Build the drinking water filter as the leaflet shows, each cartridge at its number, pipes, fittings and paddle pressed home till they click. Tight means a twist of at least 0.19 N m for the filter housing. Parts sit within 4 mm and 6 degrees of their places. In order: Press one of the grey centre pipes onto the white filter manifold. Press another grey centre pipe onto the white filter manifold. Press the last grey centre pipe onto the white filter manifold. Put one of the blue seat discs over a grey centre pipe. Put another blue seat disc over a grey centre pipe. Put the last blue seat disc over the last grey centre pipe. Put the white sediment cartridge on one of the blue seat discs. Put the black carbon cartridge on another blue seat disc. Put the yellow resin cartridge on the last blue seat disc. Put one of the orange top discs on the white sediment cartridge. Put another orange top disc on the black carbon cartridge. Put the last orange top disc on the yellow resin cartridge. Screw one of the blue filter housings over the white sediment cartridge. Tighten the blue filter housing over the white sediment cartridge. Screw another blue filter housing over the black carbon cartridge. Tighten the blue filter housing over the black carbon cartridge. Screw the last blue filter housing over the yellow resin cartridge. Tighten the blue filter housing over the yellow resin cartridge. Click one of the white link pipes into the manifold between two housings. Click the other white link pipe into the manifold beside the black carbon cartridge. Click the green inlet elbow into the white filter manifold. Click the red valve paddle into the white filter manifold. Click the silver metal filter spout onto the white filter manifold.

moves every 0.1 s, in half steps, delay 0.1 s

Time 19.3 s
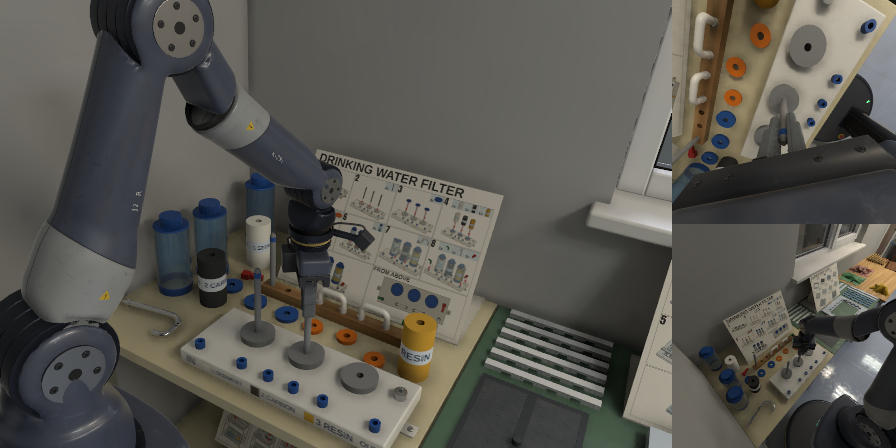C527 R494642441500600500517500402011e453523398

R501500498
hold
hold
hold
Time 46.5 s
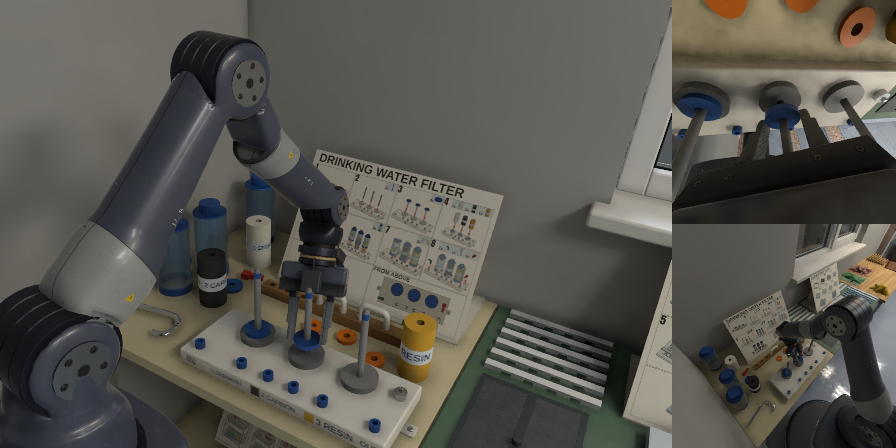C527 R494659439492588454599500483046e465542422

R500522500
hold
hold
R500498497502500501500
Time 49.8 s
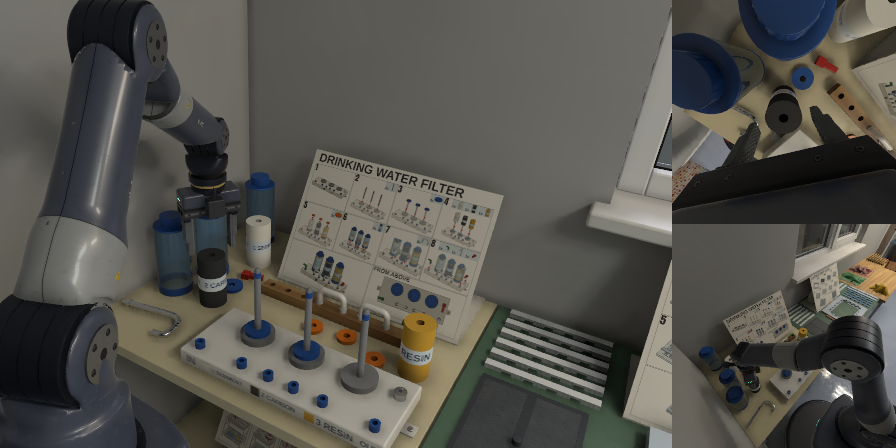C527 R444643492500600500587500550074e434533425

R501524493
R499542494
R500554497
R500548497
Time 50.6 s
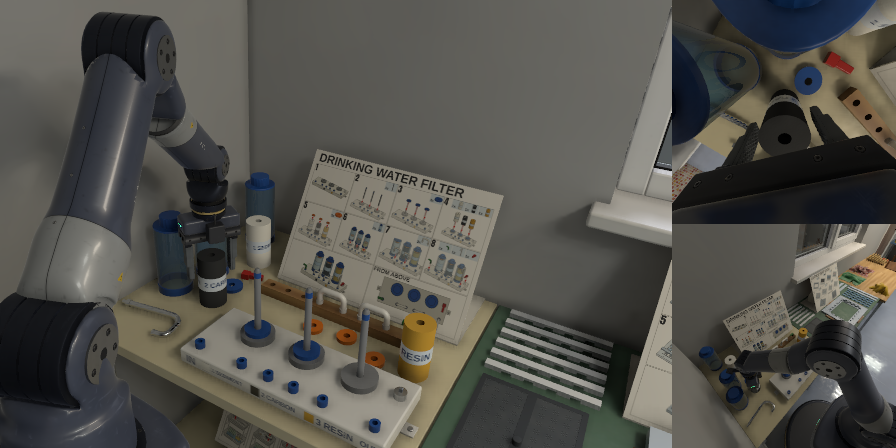C527 R444656491500600500587500550074e435538431

R501498498500500500460
R501498498500500500460
R501498498501500498460
R501498498501500498460
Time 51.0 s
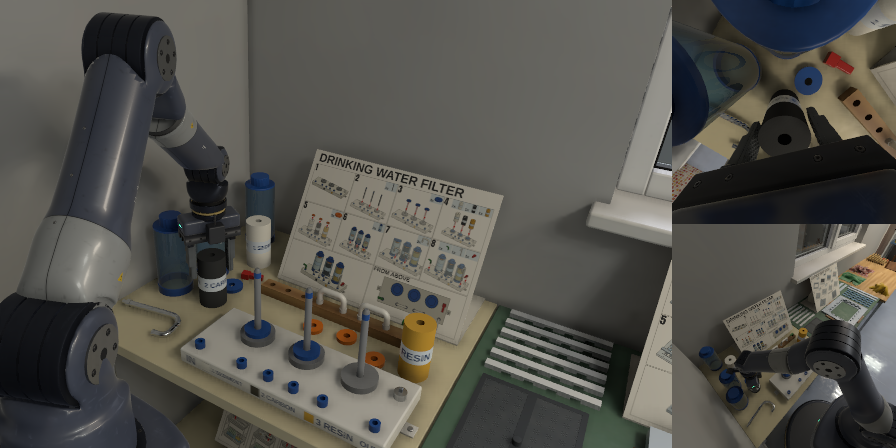C527 R444656491500600500587500550056e435538431

R501498498500500500490
R501498498500500500490
R501498498500500500490
hold
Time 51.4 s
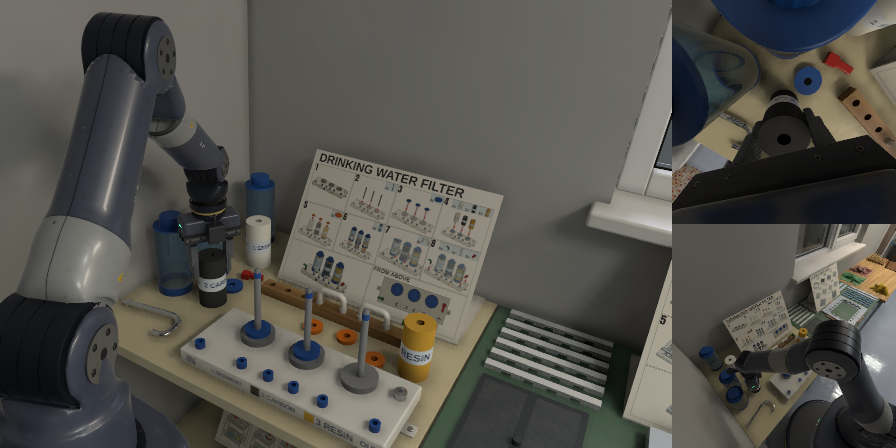C527 R444656491500600500587500550055e435538431

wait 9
R499482479
R497470462
R496484454
R496508454
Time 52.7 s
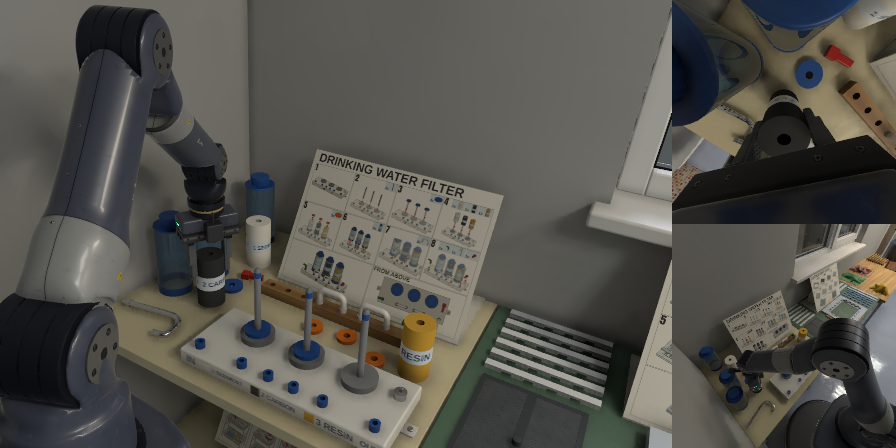C527 R443653486500600500587500550055e434534426

R498516470
R499512489
hold
R501500498
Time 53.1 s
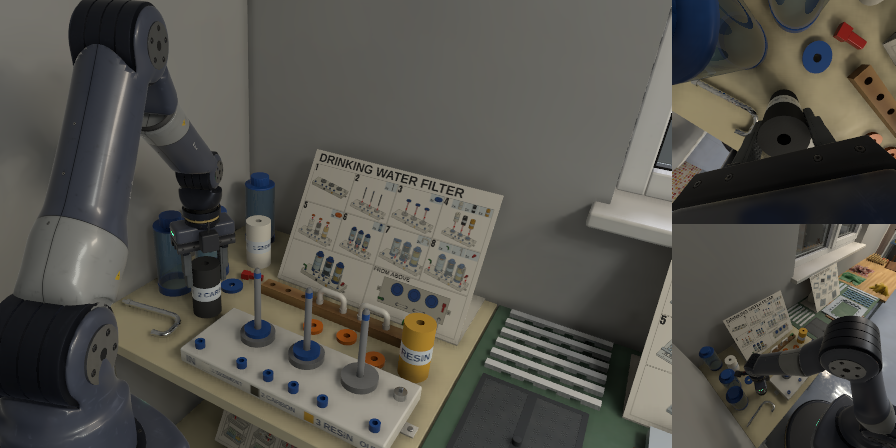C527 R443656481500600500587500550055e434533425

R501498498
hold
hold
R501498498502500501518
hold
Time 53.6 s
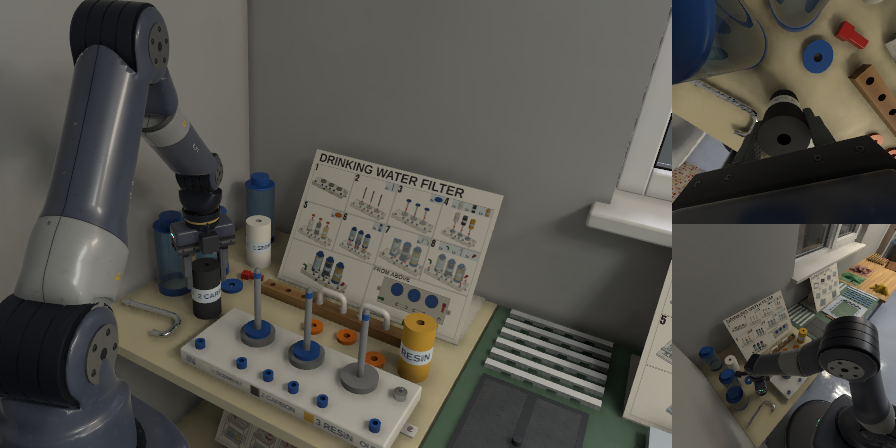C527 R443656481500600500587500550055e434534425

R500498497500500500500
hold
hold
hold
R501490498
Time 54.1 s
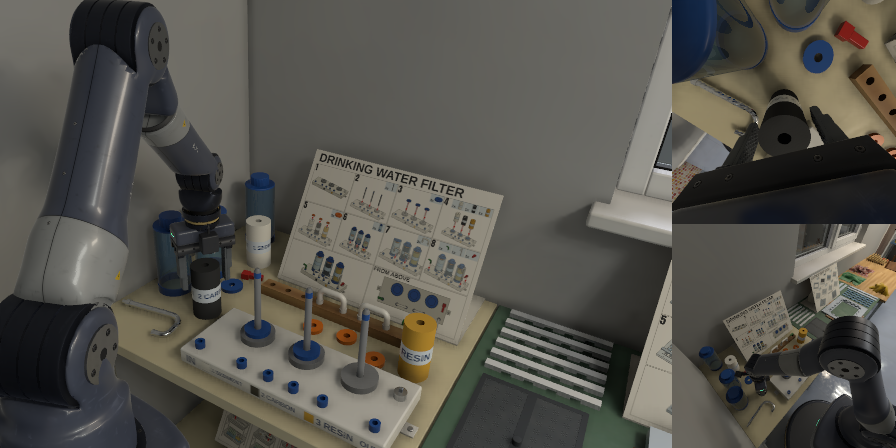C527 R443656481500600500587500550073e434533425

R501474498
R501448498
R503422500500502500500
R515420507498514499484
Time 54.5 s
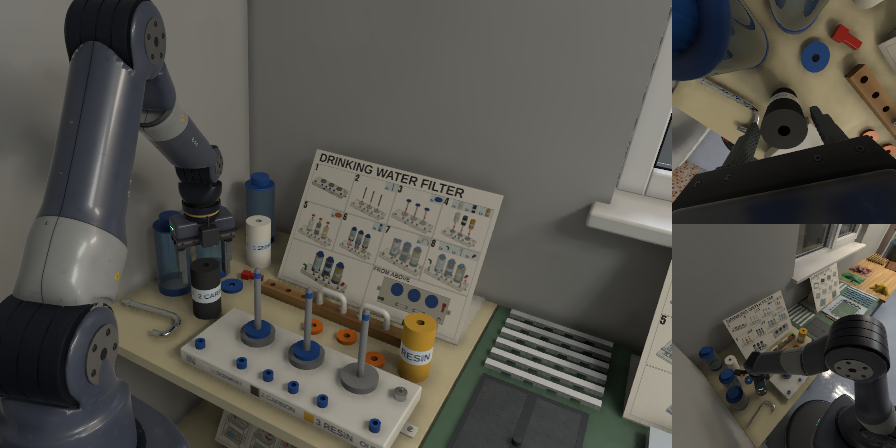C527 R443648481500600500587500550073e433529419

R534444519492530497500
R553482533488550496500
R570516547485568496500
R575536551481576498500
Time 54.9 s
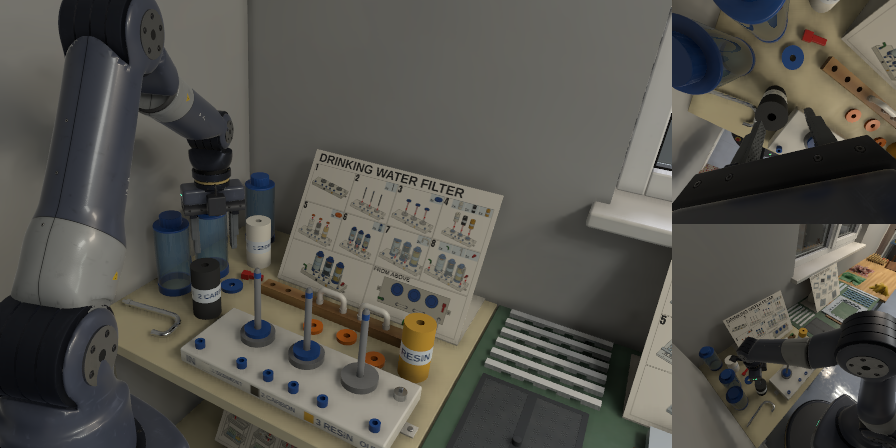C527 R451639487501600494597500523057e438533425

R566544549480582500500
R550544544480586502500
R530540536482584506500
R512540530485584509500
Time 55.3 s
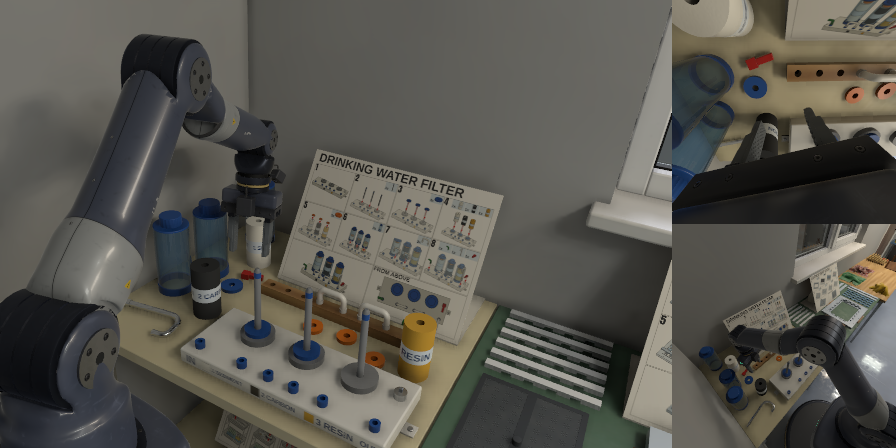C527 R464648497491598480592500462057e448551440

R497540526486586512500
R481538521486586515500
R465536516490584515500
R451534510493582515500
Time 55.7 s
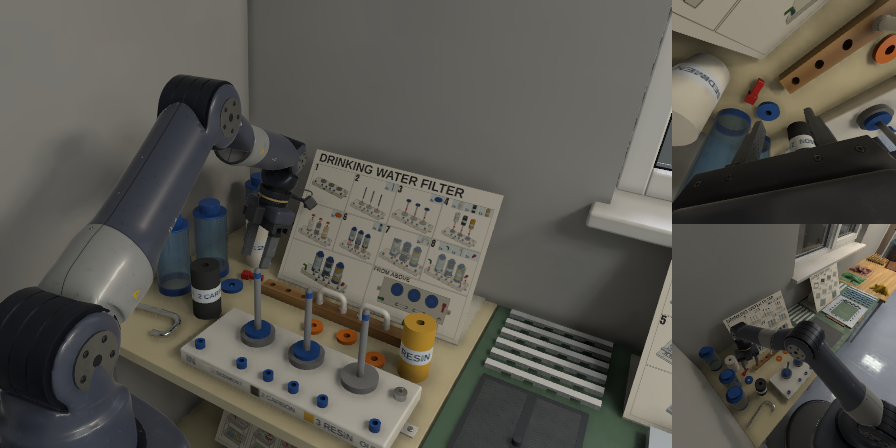C527 R462657503469593482551500414057e454561444

R442528503495574516500
R449526501499556514500
R467528500501534508500
R486524499502516504500
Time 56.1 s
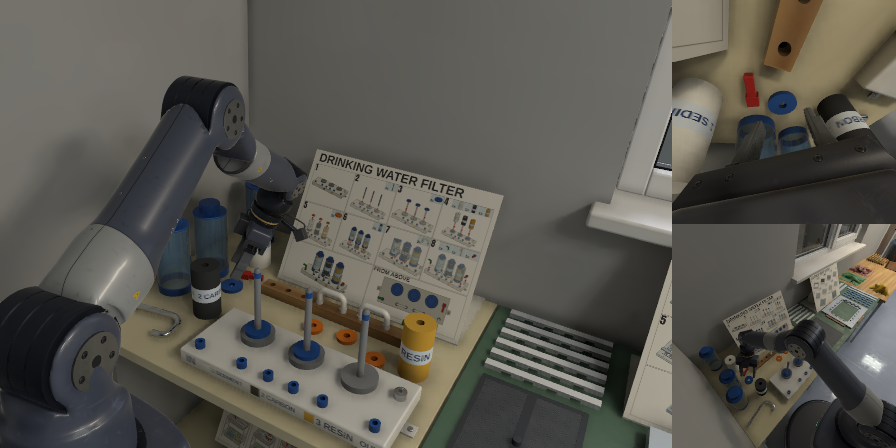C527 R452663504455589496507500400057e454559443

R496512499502506501500
hold
hold
R499508494
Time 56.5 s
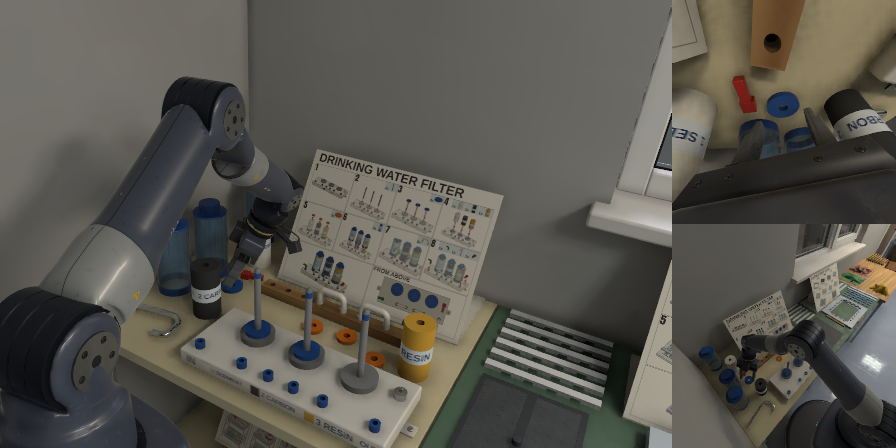C527 R450667504453588500500500400057e454560444

R499518494
R499522494
R500520497
R500512497
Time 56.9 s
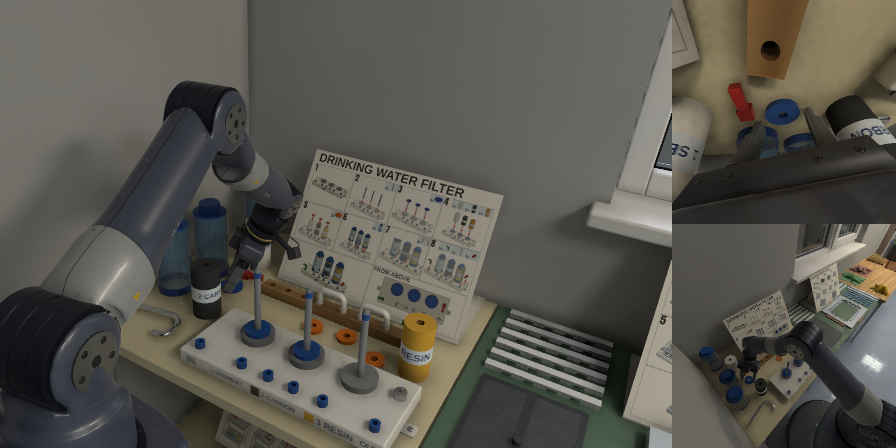C527 R450671504453588500500500400057e455561444

hold
R501498498
R501498498500500500460
R501498498500500500460
R500498497500500500460
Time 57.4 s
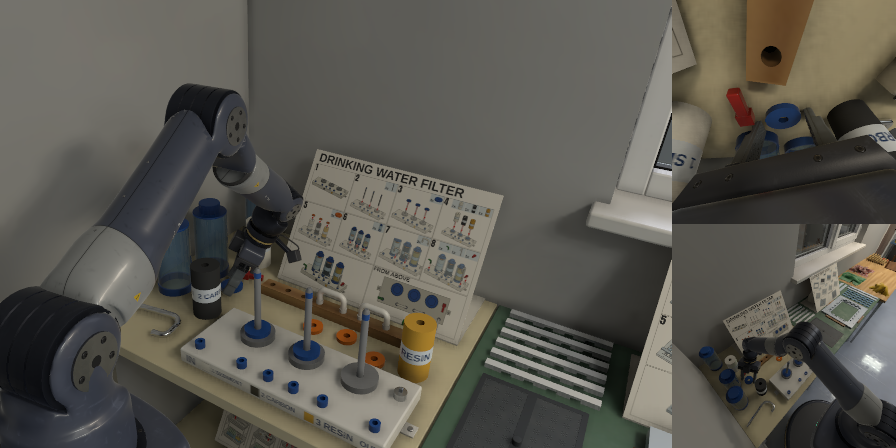C527 R450672504453588500500500400053e455563445

R500498497500500500460
R498498499500500500490
R500498500500500500490
R501498498500500500490
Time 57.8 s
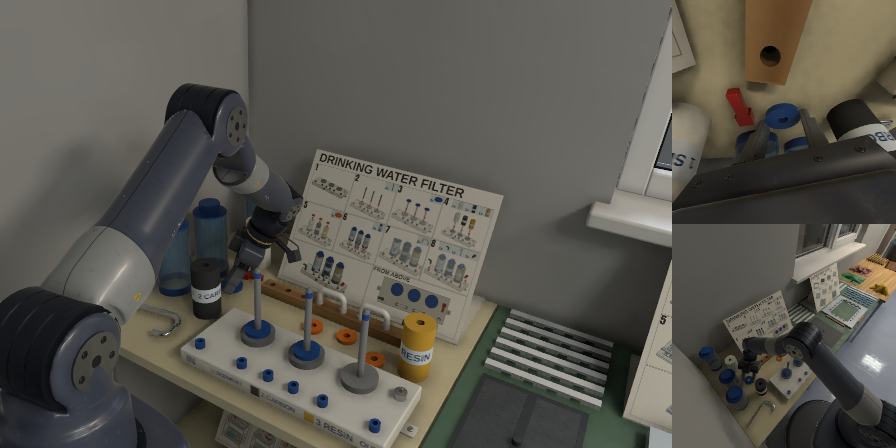C527 R450672504453588500500500400045e455563445

hold
hold
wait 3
R500482497
R503460492
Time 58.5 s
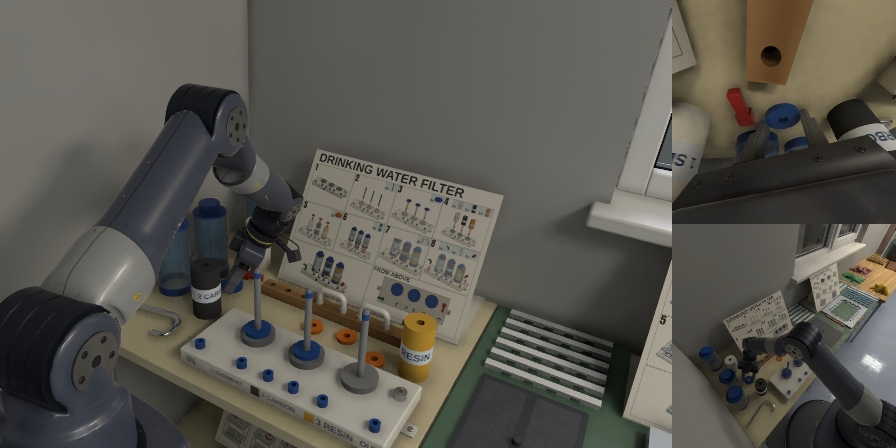C527 R450672504453588500500500400045e455563445

R520430475
R537408456
R554402438
R562404427
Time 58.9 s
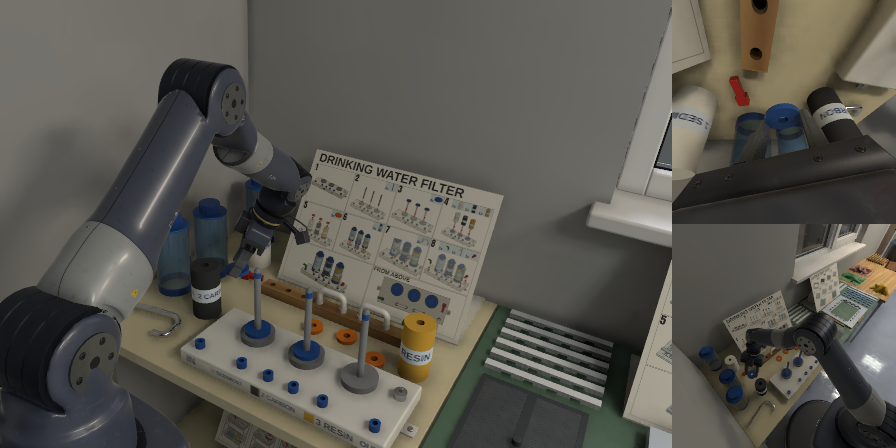C527 R457653495453589501500501400045e456548434

R567406421
R567408418
R568410416
R572416414
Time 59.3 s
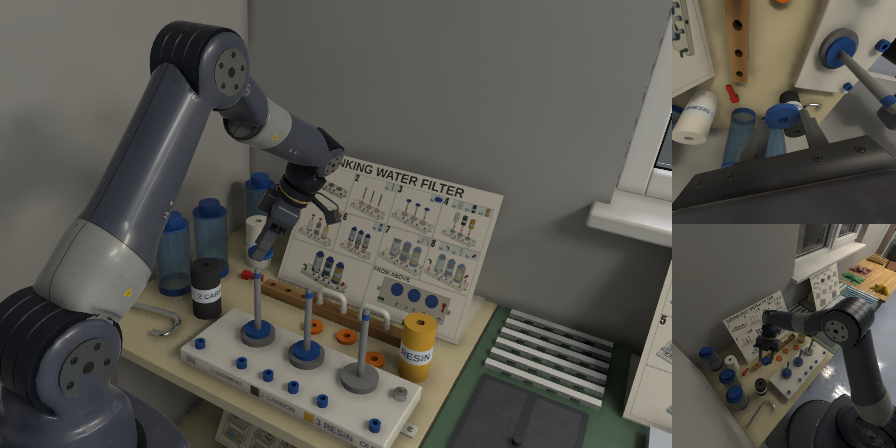C527 R470636480453588501500501400045e458538422

R577436408
R582458402
R585480401
R589494397
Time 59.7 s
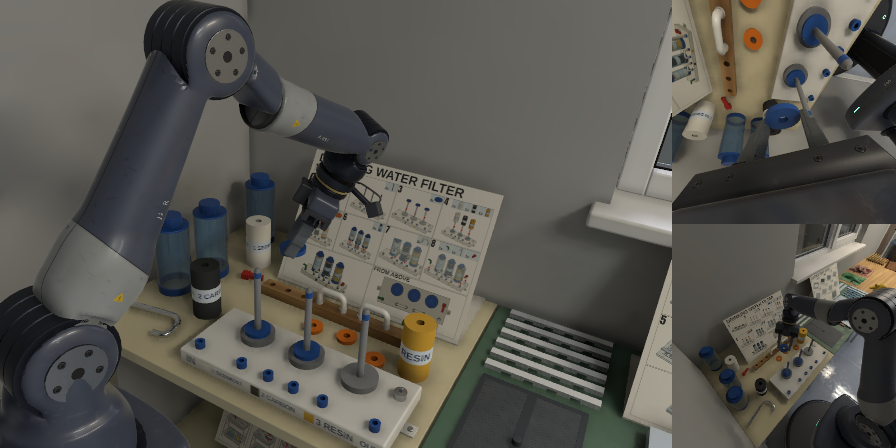C527 R490623458453588501500501400045e463530406

R589500397
R586500400
R581500406
R575502414
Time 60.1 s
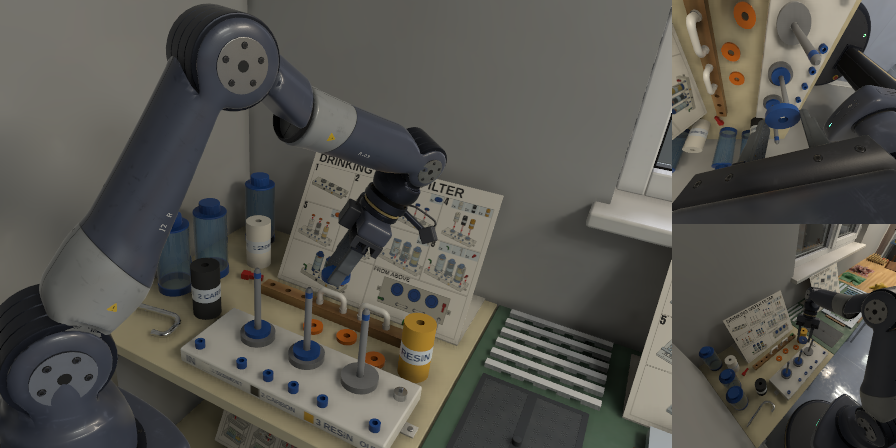C527 R506623439453588501500501400045e469531399

R551512438
R530518465
R511514486
R504506495
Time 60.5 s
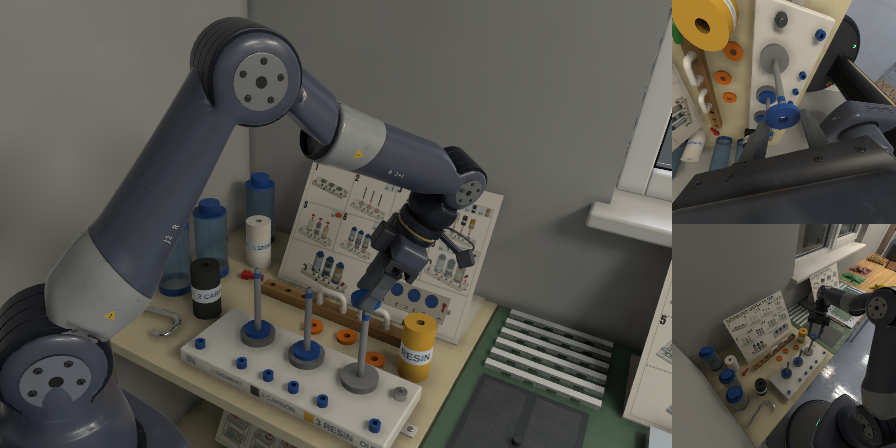C527 R516626427453588500500500400045e476533395

hold
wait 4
R497500500
hold
hold
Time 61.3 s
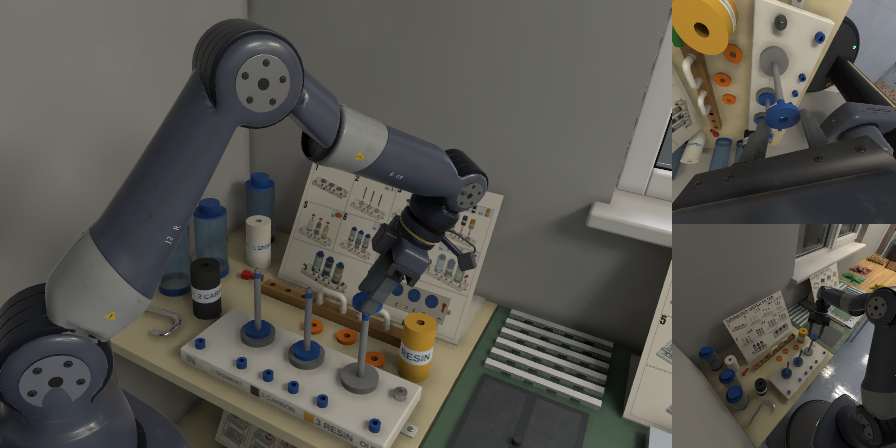C527 R516626428453588500500500400045e476534395

hold
R498510499
R500522497
R500540497502500501500
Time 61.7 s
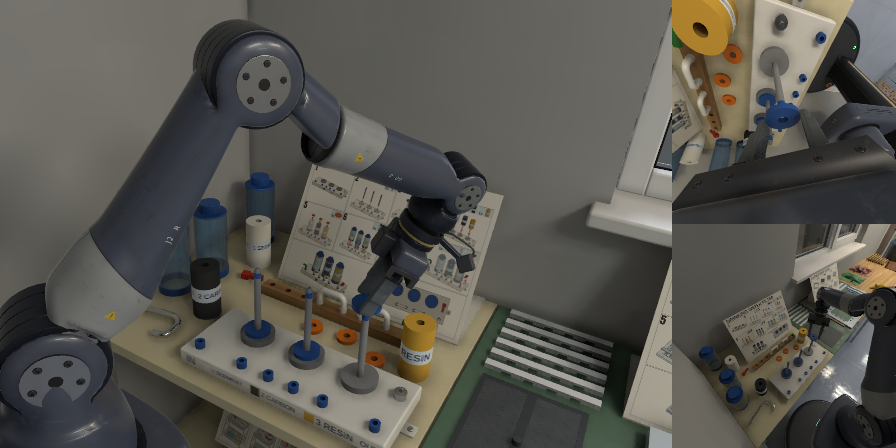C527 R516628428453588500500500400045e477534395

R498556499
R498570499
R498576499
R500582500
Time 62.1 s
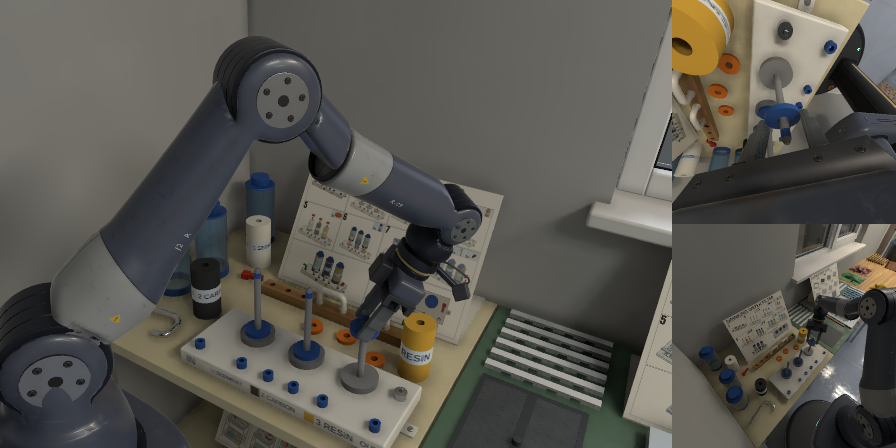C527 R516643427453588500500501400045e483540398

R500578500
R498570499
R498556499
R498538499
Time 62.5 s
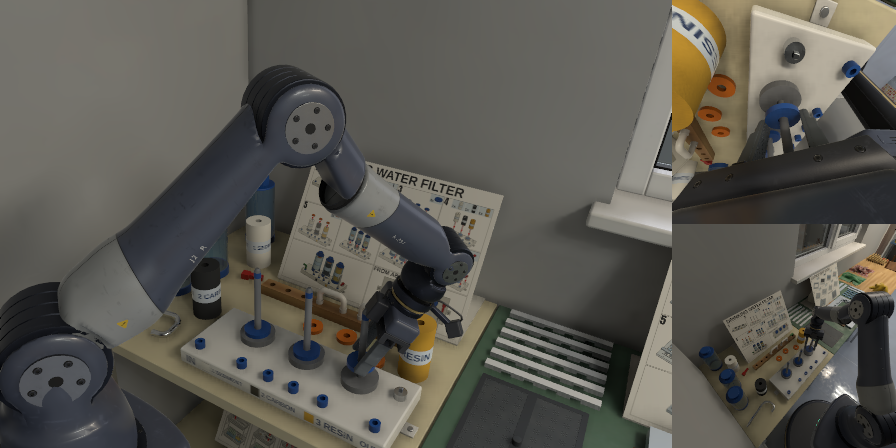C527 R516657427453588500500501400045e488546400

R498520499
R500508500
hold
hold
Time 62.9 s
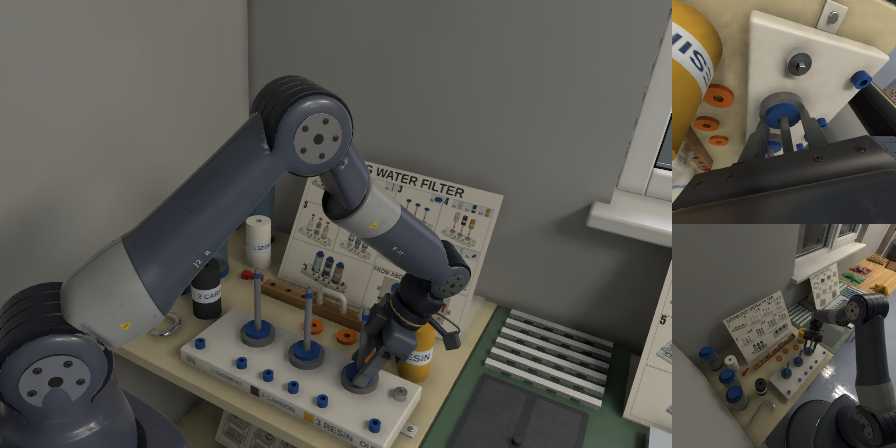C527 R516661427453588501500501400045e490549401

hold
R498498499500500500512
hold
hold
hold
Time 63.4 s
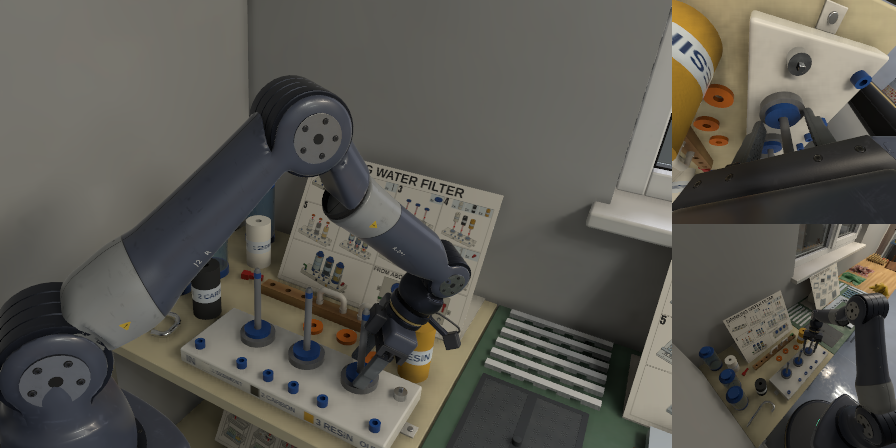C527 R516661427453588500500500400057e490549401

R498490499
R498476499
R500450500
R500418500
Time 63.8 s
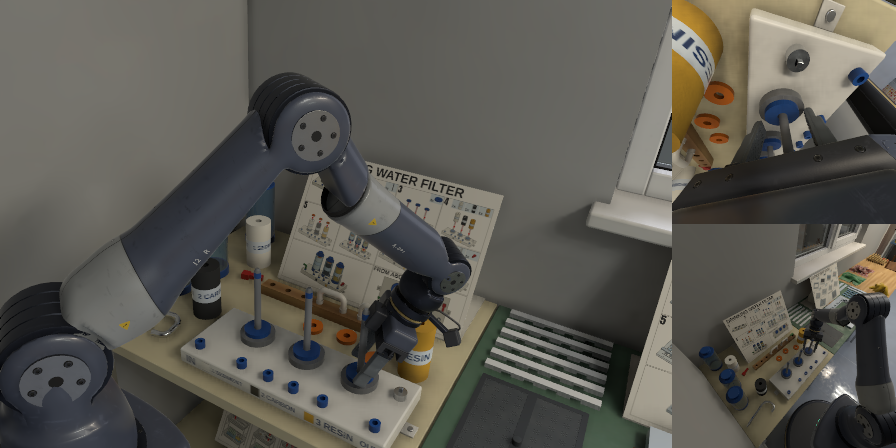C527 R516658427453588500500500400057e488546400

R498394499
R498386499
R494396508500500500517
R486410525500498497500
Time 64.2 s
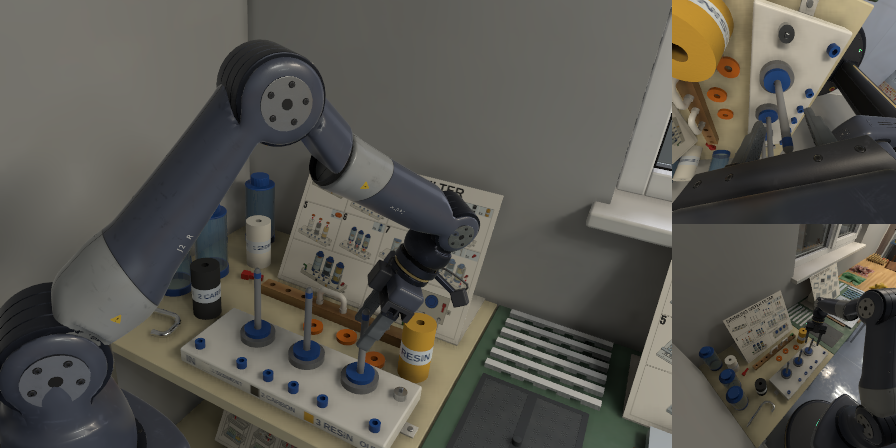C527 R516635428453588501500501400057e478536396

R471438551499498494500
R456468582500496490500
R447492603501494486500
R441498611500494484500
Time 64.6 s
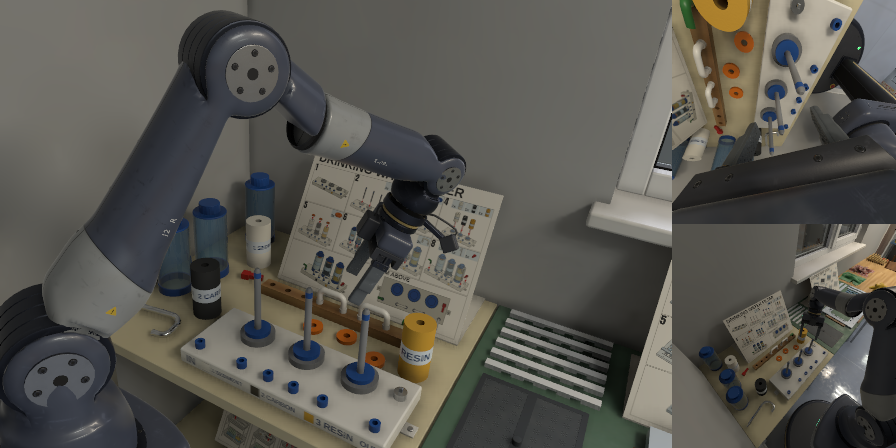C527 R509624441459591499502500400074e469531401

R441500611501496486500
R442502612502496484500
R442502612502494484500
R442500612501494486500
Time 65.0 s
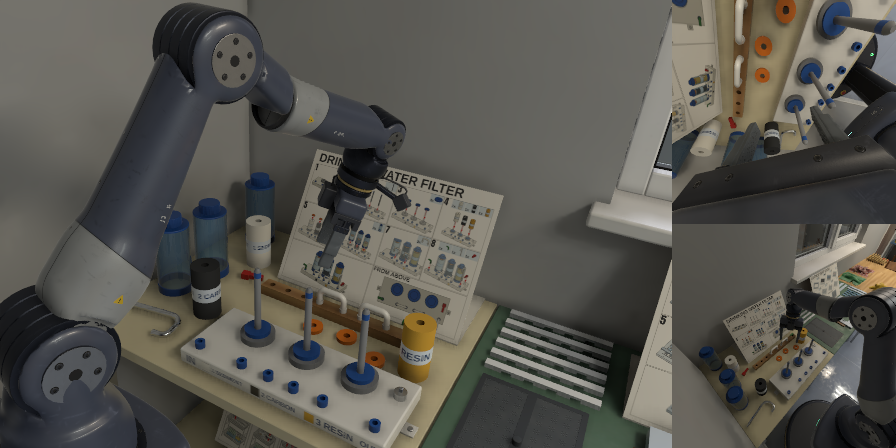C527 R498624463469595498506500400074e463532409

R442500612501494486500
R441500614504494485500
R442500612504496485500
R442500612502496484500
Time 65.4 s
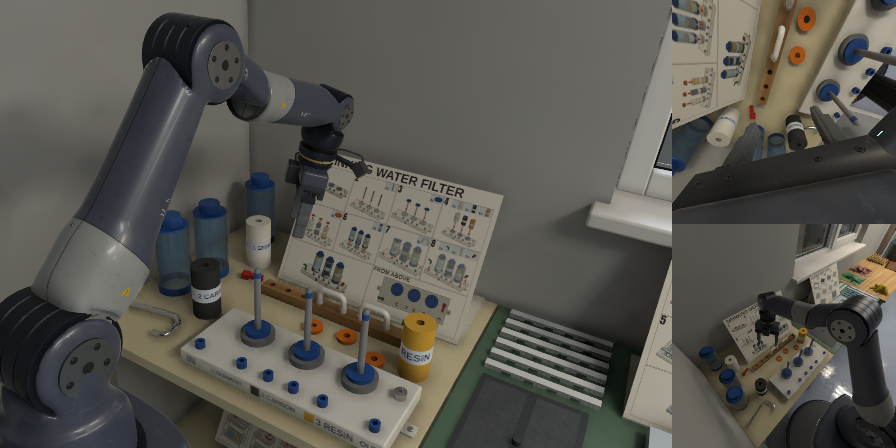C527 R483625491481598498511500401074e455539425

R442500612502494484500
R442498612504494485500
R445508609504494485500
R451524599504496485500
